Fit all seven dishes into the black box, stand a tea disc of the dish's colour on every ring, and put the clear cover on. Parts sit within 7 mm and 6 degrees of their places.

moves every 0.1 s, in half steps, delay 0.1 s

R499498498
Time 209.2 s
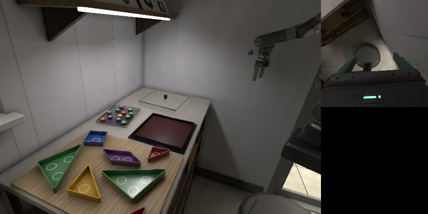C525 R665575541500600500571500570110e688475461

B501502500
R501500497 B504509500
B508518500
B513526500
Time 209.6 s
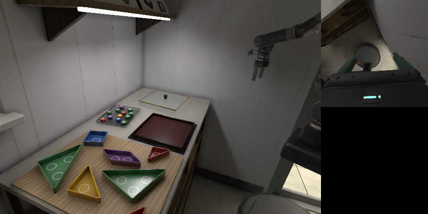C525 R663575540500600500571500570110e687475461

B517534500
B520541500
B523547500
B525552500
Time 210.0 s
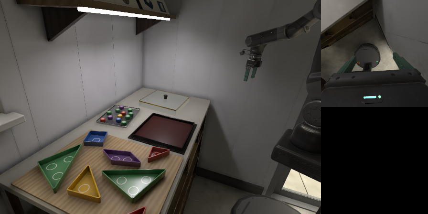C525 R643575533500600500571500570110e666475454

B527557500
B528559500
B529561500
B530561500
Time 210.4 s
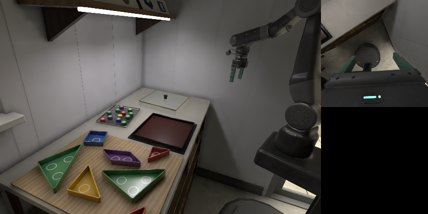C525 R616575524500600500571500570110e639475444

B530560500
B528558500
B526555499
B524550499
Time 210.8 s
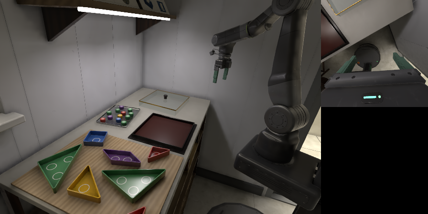C525 R589575514500600500571500570110e612475435

B521544500
B518537501
B515530500
B511523500
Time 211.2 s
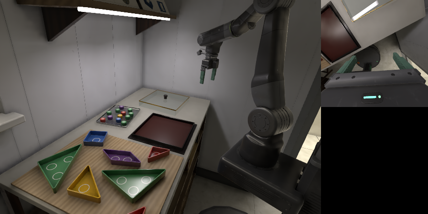C525 R571575508500600500571500570110e594475429

B507514500
B502506500
hold
hold
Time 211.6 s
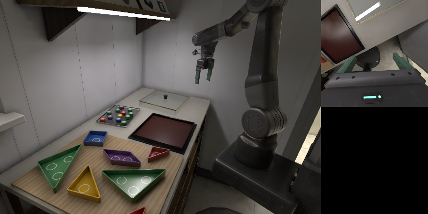C525 R567575507500600500571500570110e590475427

hold
hold
hold
hold
R489504474500496500460
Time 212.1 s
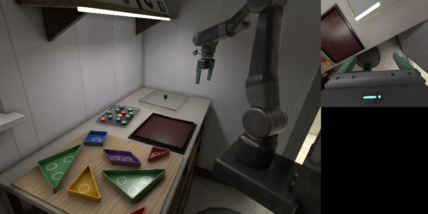C525 R567575507500600500571500570110e591475428

R473510448500492500460
R460514421500484500460
R451520403500476500500
R446522394500468500460
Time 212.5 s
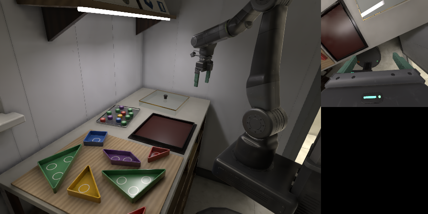C525 R562578497500600500566500575098e591474422

R445522392500464500460
R445522390499464503460
R443522391499464503460
R443522393498462501460
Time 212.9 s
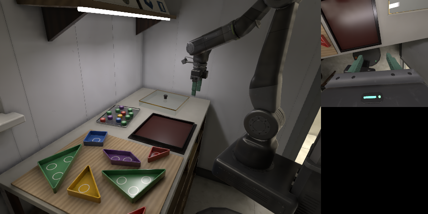C525 R549583470500600500542500591054e595472409

R443524393498462501473
R443524393498464501500
R443524393498464501500
R443524391499462503500
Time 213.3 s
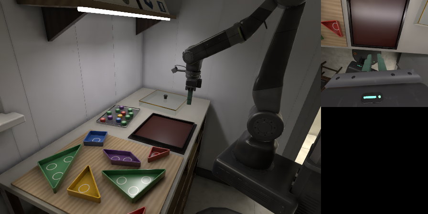C525 R537589447501600500515500599016e594472405

R443524391499462503500
R443522393498462501500
R443522393498464501500
R443524391498464501500
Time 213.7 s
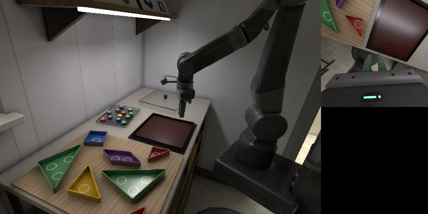C525 R525594423501600501487500599016e588472402

R443524391498462501500
R441522391498462501500
R442522393498464501500
R443524393498464501500
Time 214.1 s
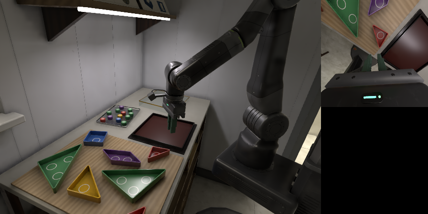C525 R513599399501600501460500592016e576475394

R443524393498462501500
R442524393498462501500
R442528395498464501500
R449544401498468501500
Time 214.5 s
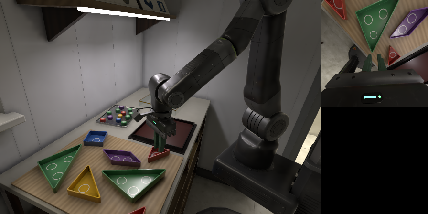C525 R501605375501600501436500577016e563481383

R456558418498474501500
R471560449498484501500
R486552477498492501500
R495534493
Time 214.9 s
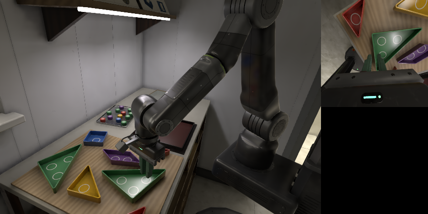C525 R493617360501600501424500565016e552489373

R500518500
R501508502
R501504502
hold
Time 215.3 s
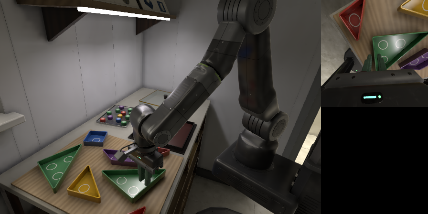C525 R493621360501600500424500565016e550490372

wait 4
R503498501
hold
hold
hold
R505522502
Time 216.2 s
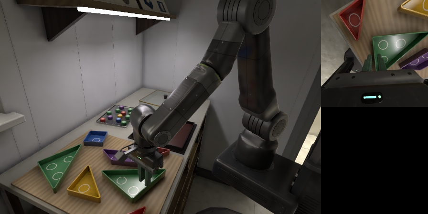C525 R493621360501600500424500565016e550490372

R510544503
R507546502
R504534501
R503518501
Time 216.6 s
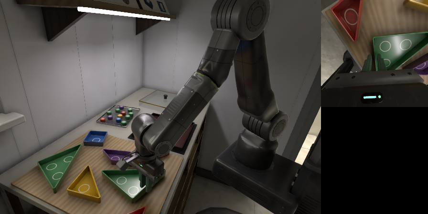C525 R494630360501600500424500565016e545494369

hold
hold
R500498500501500502484
hold
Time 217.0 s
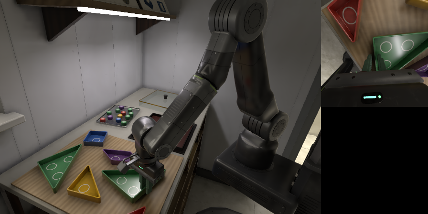C525 R494630360500600500424500565016e545495369

hold
hold
hold
R503500501
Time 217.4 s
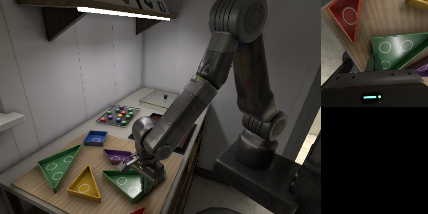C525 R494630360500600500424500565003e545495369

R503496501
R503472501
R502446506498502501500
R509430533500518500500
R519428561500538500500
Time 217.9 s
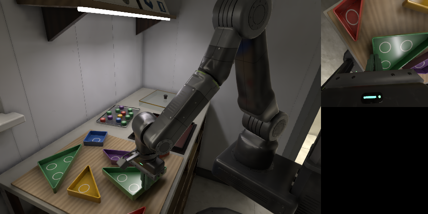C525 R495623361500600499426501567003e551489374

R525448584501556502500
R530476598503564501500
R530494604502566499500
R530498604500568500500
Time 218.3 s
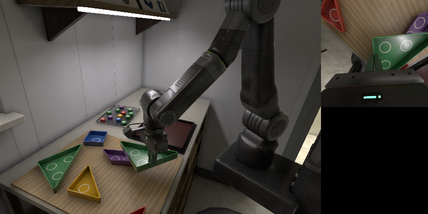C525 R500614380500600500460500592003e558483386

R531500606500568500500
R532500605502568499500
R532498603502568499500
R532498603502568499500
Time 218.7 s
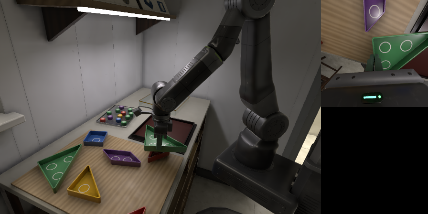C525 R506614403500600499512501599003e560481396

R532498603504568499500
R530498604504568499500
R531500606502568499500
R532502605502568499500
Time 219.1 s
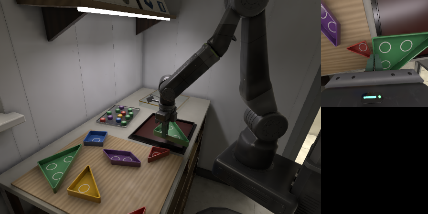C525 R512614425500600499559501580003e562480406

R532506603502566499500
R530512598502560499500
R522522575502542499500
R515530548502522499500
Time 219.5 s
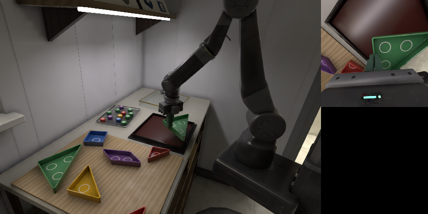C525 R518616447500600499589501545003e560482417

R507524521502510499500
R504514505
R502506499
R502504499
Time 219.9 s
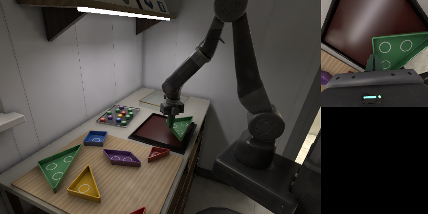C525 R519621451499600499592501538003e557484420

R502500499501500497500
hold
hold
hold
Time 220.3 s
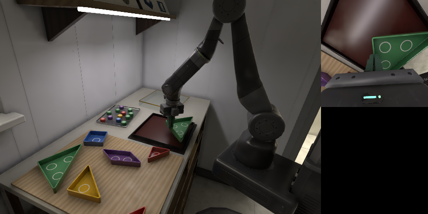C525 R519622451500600500592500538003e556484420

hold
hold
hold
R504498499
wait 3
R502500499
R499504498
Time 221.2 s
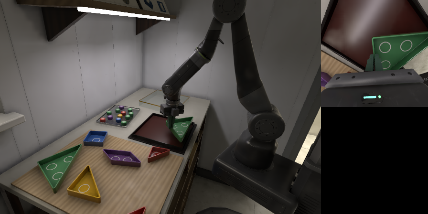C525 R520622451500600500592500538003e556484420

R501508497501498497500
R502508499
R502508499
R502508499
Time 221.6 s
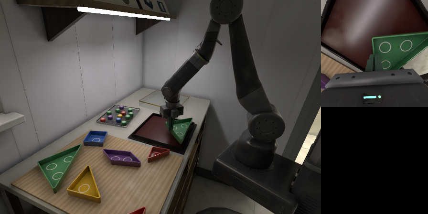C525 R519625450501600500592499539003e554486420

R502508499
R504508499
R506508498501500497500
R506508498
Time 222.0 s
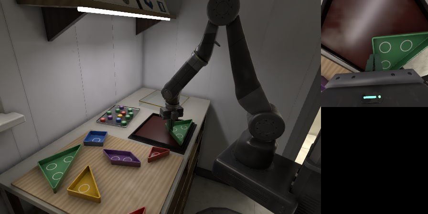C525 R520627450501600500592499539003e552487421

R506508498
R508508499
R506508500
R504508499
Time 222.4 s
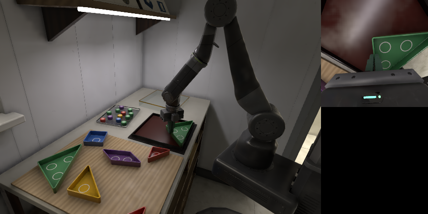C525 R521629450501600500592499539003e550488421

R502504499
R502500499
hold
hold
R502498499500500500513
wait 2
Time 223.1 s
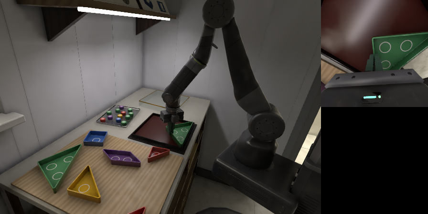C525 R520631450501600500592499539003e549489422

hold
hold
hold
R502496499
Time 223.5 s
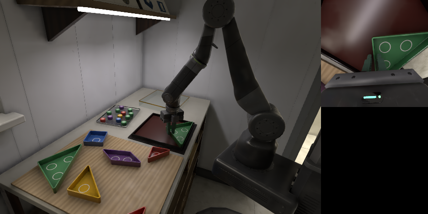C525 R520630450501600500592499539016e549489422

R502474499
R497448497501496502500
R477432483500476500500
R450432467500456500500
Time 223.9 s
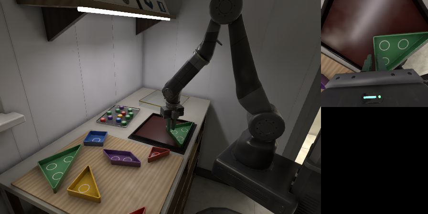C525 R518621448501600501589499546016e556484418

R430452457500444500500
R422476451500436500500
R419494450500434500500
R419498450500434500500
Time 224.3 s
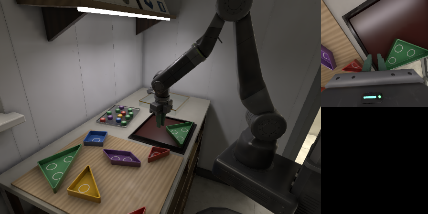C525 R502614438501600501558498581016e554484411

R419500450498434501500
R419500450498434501500
R419498450500434500500
R419498450500434500500
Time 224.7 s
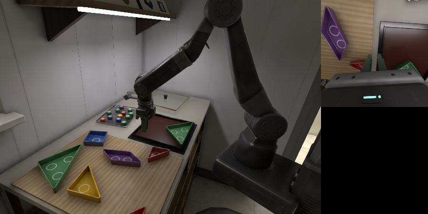C525 R483614427501600502512498599016e544489405

R419498450498434501500
R419498450498434501500
R421498449498434501500
R421498449498432501500
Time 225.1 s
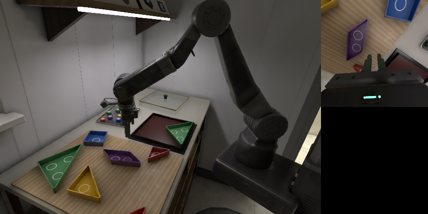C525 R465614415501600501462499592016e535496400

R422498451501432502500
R422500451501434502500
R419500450498434501500
R419498450498434501500
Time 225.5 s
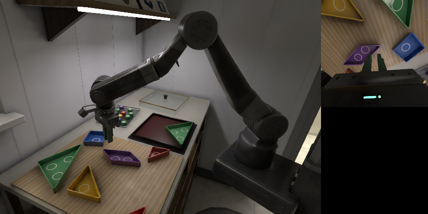C525 R447614404500600501421500562016e525506394

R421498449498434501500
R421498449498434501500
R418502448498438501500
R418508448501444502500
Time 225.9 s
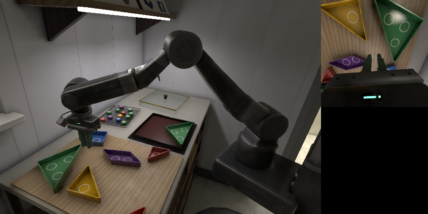C525 R431614394501600500403501522016e517516390

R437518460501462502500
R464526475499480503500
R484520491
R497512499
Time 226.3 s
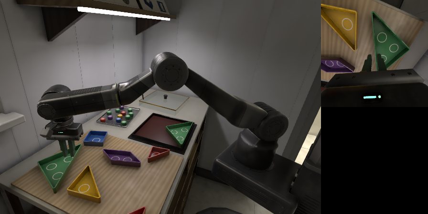C525 R419620386500600500400500497016e508533385

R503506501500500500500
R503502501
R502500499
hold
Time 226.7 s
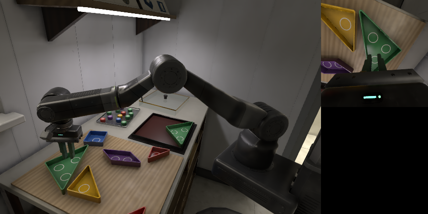C525 R419621386500600500400500497016e507534385

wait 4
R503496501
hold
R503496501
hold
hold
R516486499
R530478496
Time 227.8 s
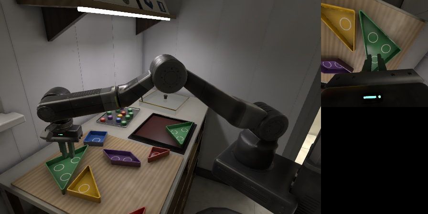C525 R419621386500600500400500497016e508532385

R538486493500502500500
R538502493
R524508496
R510508499
